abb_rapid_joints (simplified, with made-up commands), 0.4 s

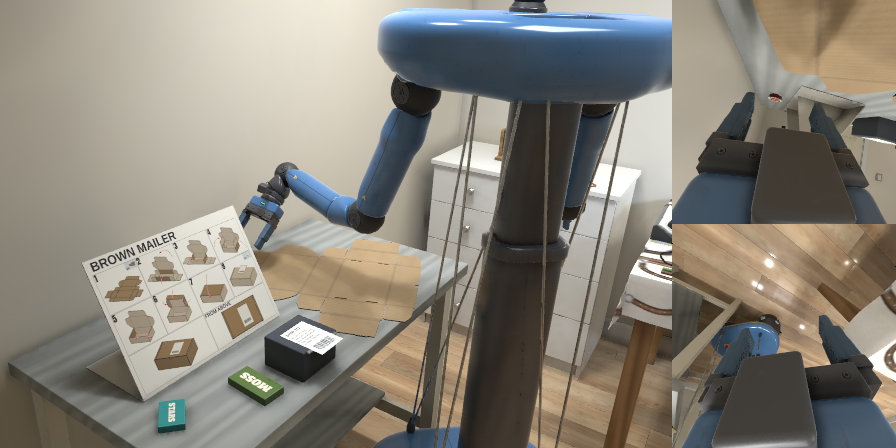R joints 24 19 84 0 -103 -24, 511 -404 847, 0 0 -100, 0 -100 0, 94. L joints 38 15 88 -47 -102 -88, 327 609 905, -48 54 -69, -66 -74 -11, 80. Torso joints 703. Base. Camera -1252 572 1590, 92 -13 -38, -12 -99 3
T_ROB_R: MoveAbsJ [23.6,18.9,83.9,0.0,-102.8,-23.6], v10, fine, tool0;
T_ROB_R: g_MoveTo 94.0;
T_ROB_L: MoveAbsJ [37.7,15.0,87.7,-47.3,-101.7,-87.5], v10, fine, tool0;
T_ROB_L: g_MoveTo 80.0;
Set_torso [703.0];
Set_base [0.0,0.0,0.0];

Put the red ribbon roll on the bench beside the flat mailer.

T_ROB_L: MoveAbsJ [50.1,17.7,77.4,-53.3,-90.5,-95.7], v300, fine, tool0;
Set_base [0.1,-0.1,0.0];
